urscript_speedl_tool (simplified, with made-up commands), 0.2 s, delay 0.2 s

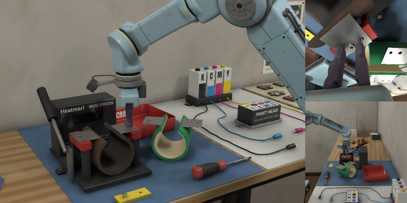R -58 367 989, 0 100 0, -9 0 100, 18. Camera 497, 0 31 95, 100 0 0

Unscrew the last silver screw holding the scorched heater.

speedl(in_tool([-0.010, -0.003, 0.010, 0.01, 0.00, 1.31]), a=5)
rq_move(192)
